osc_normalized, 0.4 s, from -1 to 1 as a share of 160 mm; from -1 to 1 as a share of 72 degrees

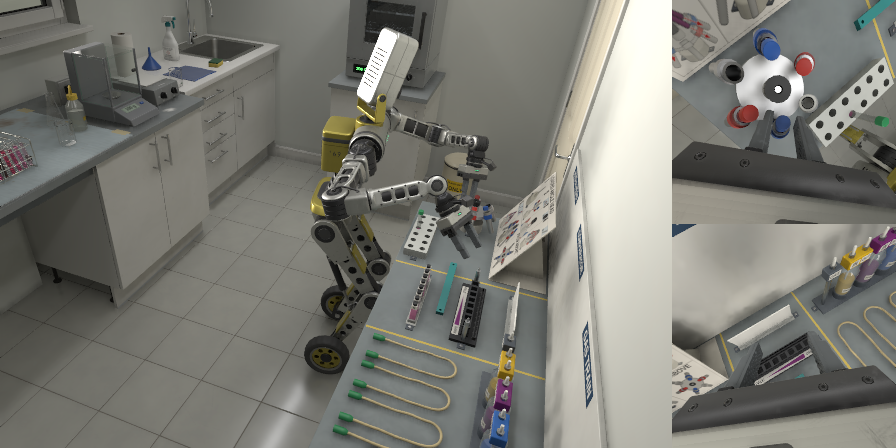R 419 -546 1050, 61 -35 -71, -50 -87 0, 64. L 453 29 909, -3 -35 -93, -86 -47 21, 29. Base. Camera 210 -1793 1886, -12 83 -55, 98 19 6

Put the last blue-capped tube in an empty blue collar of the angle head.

[0.000, 0.000, 0.000, 0.000, 0.000, 0.000, -0.17, 0.013, -0.013, 0.036, 0.000, 0.000, 0.000, 0.51, 0.000, 0.000, 0.000]
